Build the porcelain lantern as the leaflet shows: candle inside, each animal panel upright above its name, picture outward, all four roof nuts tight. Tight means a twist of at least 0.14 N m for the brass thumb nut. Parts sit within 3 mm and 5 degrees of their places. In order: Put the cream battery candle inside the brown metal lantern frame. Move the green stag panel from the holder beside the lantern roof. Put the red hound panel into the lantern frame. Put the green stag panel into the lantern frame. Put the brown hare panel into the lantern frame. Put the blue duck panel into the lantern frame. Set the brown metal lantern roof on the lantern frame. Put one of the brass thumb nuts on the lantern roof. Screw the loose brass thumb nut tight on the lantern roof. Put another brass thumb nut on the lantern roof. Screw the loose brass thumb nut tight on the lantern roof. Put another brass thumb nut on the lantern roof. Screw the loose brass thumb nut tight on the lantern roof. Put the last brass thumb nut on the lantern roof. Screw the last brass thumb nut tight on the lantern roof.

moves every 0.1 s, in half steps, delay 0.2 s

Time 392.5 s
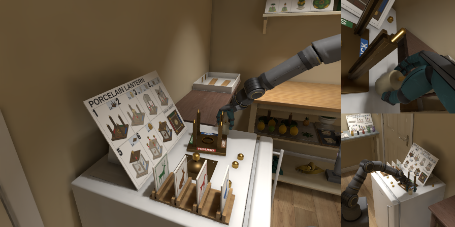C524 R556605455499600500442499582045t513510605i518568606m504567605e635517408

Rt500504500i500494500m500495500
Rt500504500i500494500m500495500
Rt499500500i500499500m500495500
Rm500495500
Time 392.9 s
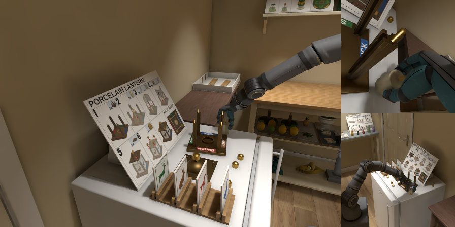C524 R556605455499600500442499582034t513514605i518561606m504560605e635517408

Rt500506499i500495499m500499500
Rt501512498i500492498m500499499
Rt501510499i500494499m500500499
Rt501510499i500494499m500498499
R500488500t501511498i499493499
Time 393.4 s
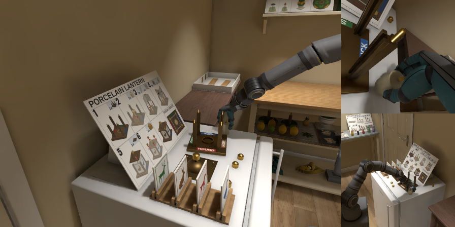C524 R556605455499600500442499582032t513515605i518560605m503559605e635517408

R500470500m500497499
R500444500
R500420500i500492498
R498400499498498499500i500491498
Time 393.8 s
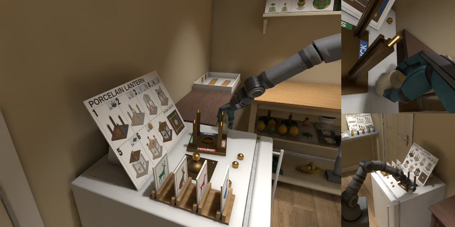C524 R556601455499600500442499582032t513516604i518561606m503560605e636515408

R495392496498494499500t501511498
R489390492500490500500
R484392485500484500500t501512498
R474398475500478500500m500497499
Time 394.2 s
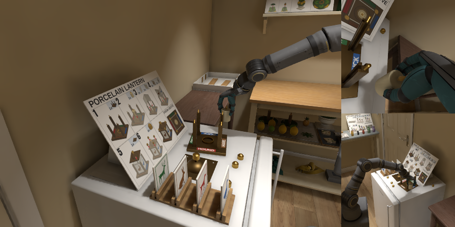C524 R555584454500600500440500580032t513515604i518560605m503559605e642510410

R465412466500468500500
R457436458500462500500t501513498i499491498
R452462454500458500500
R449484452500456500500m500496499
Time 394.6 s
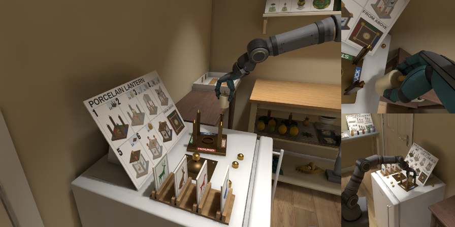C524 R550569448500600500428500569032t513515604i518560605m503559605e645508411

R449502455500456500500i500490498
R449522455499456502500t501514497
R450546453499456502500
R456570459499460502500
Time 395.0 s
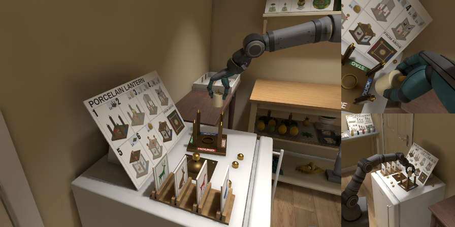C524 R541568440500600500413500549032t513515604i518560605m503559605e641511414

R465588466500468500500
R476596479500478500500
R485596486499486502500
R493590492
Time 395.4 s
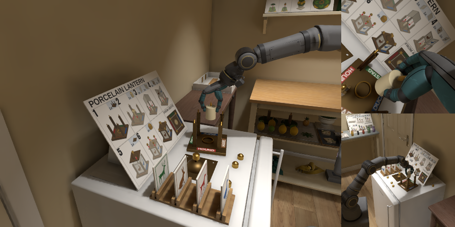C524 R535579434500600500405500532031t513516604i518560606m503559605e637516416

R498582496
R500562500500498500500
R502536501
hold
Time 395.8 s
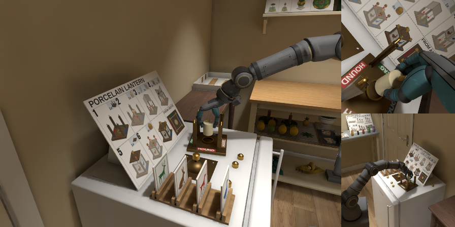C524 R533596432500600500404500527031t513516604i518560606m503559605e632522417

hold
hold
R503502502498502503500
R504506501495502504500
R504510501
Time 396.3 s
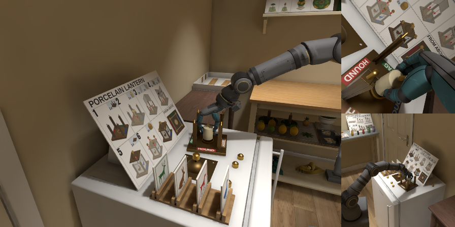C524 R533597433500600500404500527031t513516604i518560606m503559605e632522417

R504512501
R502514501
R502514501
R500510503
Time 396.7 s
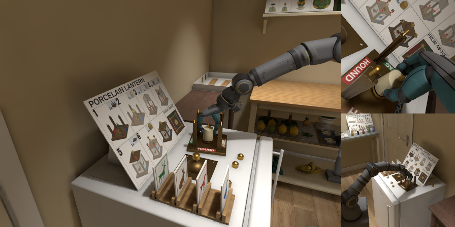C524 R533599432499600498404499527031t513516604i518560606m503559605e632522418

hold
hold
R502498501
hold
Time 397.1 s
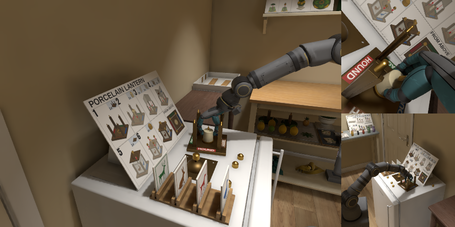C524 R533601433499600498404499527031t513516604i518560606m503559605e631523418

Rt501510498i499492498m501497499
Rt500503500i500497500m500499500
Rt500499500i500501500m500501500
Rt500499500i500502500m500502500
Rt500499500i500502500m500502500
Rt500498500i500502500m500503500
Rt500495500i500506500m500506500
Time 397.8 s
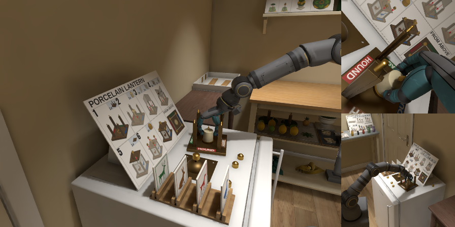C524 R533601432499600498404499527035t513513604i518562606m503561605e631523418

Rt500493500i500509500m500510500
Rt500495500m500508500
hold
hold
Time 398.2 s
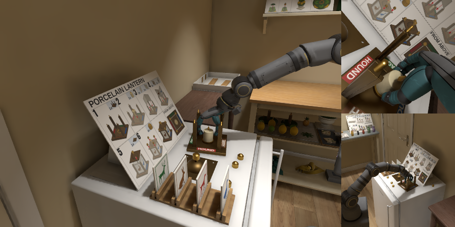C524 R533601432499600498404499527050t513508605i518570606m503570605e631523418

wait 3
R502494501
R502474501
R502448501
R502420501
R502402501
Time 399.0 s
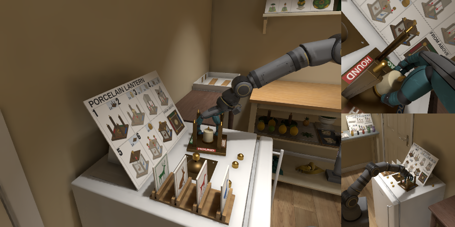C524 R533599432499600498404499527052t513507605i518571606m503572605e632522418

R502390501
R502388501
R502400501
R502416501
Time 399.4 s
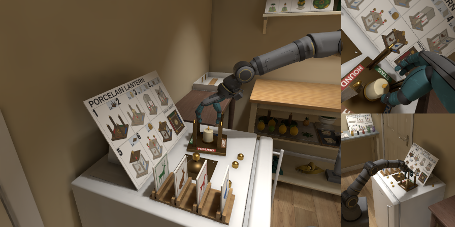C524 R533586432498600498404499527052t513507605i518572606m503572605e635518417

R500446503
R500472503
hold
hold
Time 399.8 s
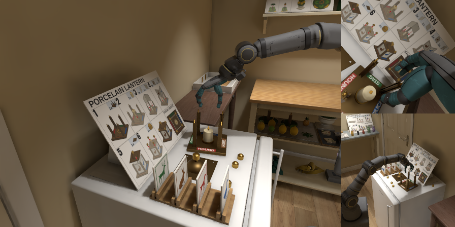C524 R534570432498600498404499527052t513507605i518572606m503572605e637515417

hold
B502503503
B508512513
B516525527
B523538540
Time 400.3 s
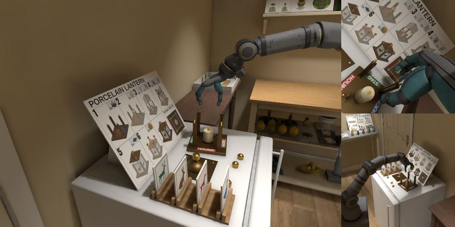C524 R533569432498600498404499527052t513507605i518572606m503572605e635516416

R494502498500500500500 B529547550
B532553556
R500500500 B533555558
B531553556
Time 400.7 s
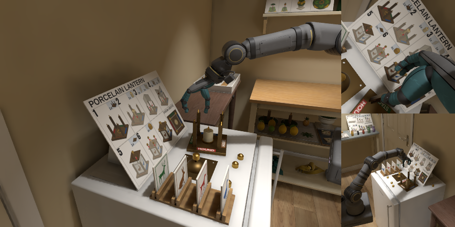C524 R513570407498600497401499516052t513507605i518572606m503572605e614515402

B528546549
B522535538
B514522524
hold
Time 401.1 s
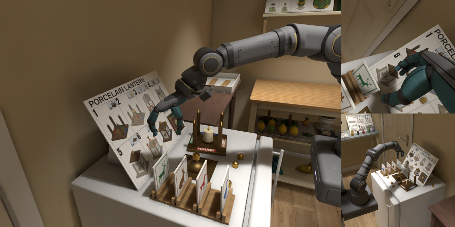C524 R491570372499600497400499501052t513507605i518572606m503572605e594515384

hold
hold
hold
hold
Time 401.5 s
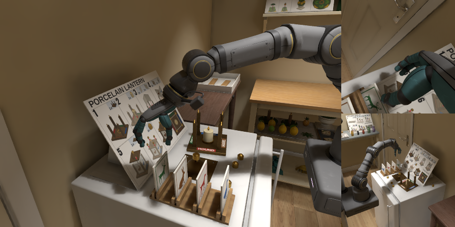C524 R488570366499600497400499498052t513507605i518572606m503572605e592515381

hold
hold
R502506507501510498500t500504500i500497500m500496500
R503516512500520497500t500510500i500492500m500491500
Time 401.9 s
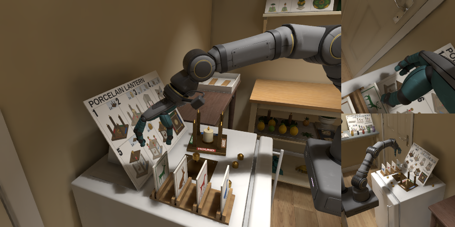C524 R488570366499600497400499498052t513507605i518572606m503572605e592515381

R505528516501532496500t500512500i500489500m500488500
R507536520500540493500t500511500i500488500m500489500
R508540523502544491500t500503499i500497499m500499499
R508542526502546491500t500499500i500497500m500499500
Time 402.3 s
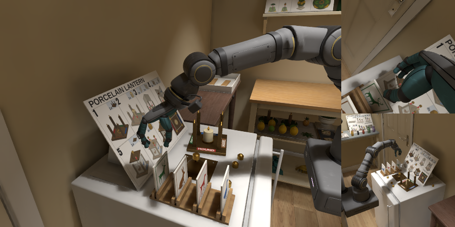C524 R488574368501600498401501513030t513518605i518561606m503560605e592516379

R506536522502542494500t500501500
R506530519501534496500t500505499i499495499m500497500
R503518512500522497500t500501500i500498500m500498500
Rt500502500i500498500m500499500
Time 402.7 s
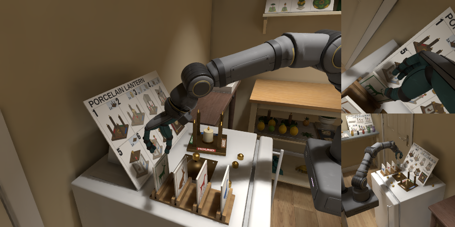C524 R490580372505600497407505538025t513520604i518557605m503559605e590519374

Rt500506499i500496499m500498499
Rt500501500i500499500m500499500
Ri500502500
R502500501t500498501
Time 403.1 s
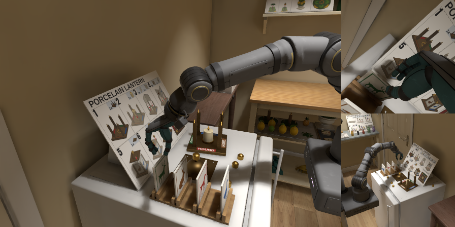C524 R490581372505600497409506542019t513524604i518554605m503557605e589519374

R502512501
R502526501
R500540503
R500544503
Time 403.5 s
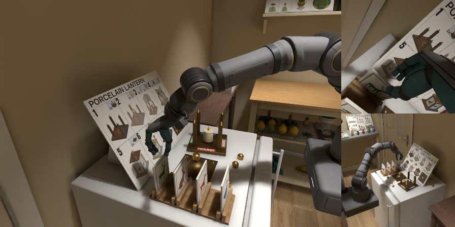C524 R490582372505600497409506542022t513522605i518557605m503557605e589519374

R502544501
R502538501
R500524500
hold
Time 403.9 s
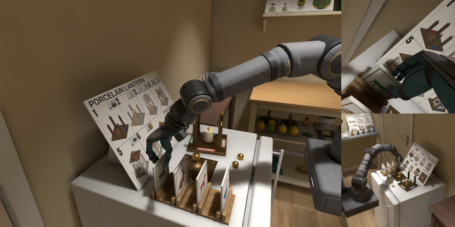C524 R490591372505600497409506542022t513522605i518557605m503557605e588521373

R500504503
hold
hold
Rt501507500i500496500m500496500
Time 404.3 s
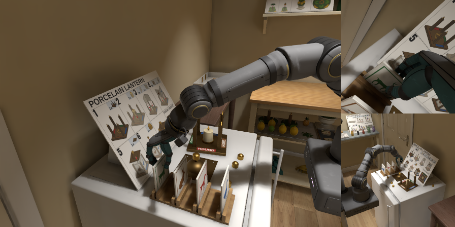C524 R490592372505600497409506542022t513522605i518557605m503557605e587522373

Rt500506501m500496501
Rt500506500i501496500m500496500
Rt500507499i500496500m500496500
Ri500496500m500496500
Ri500496500m500496501
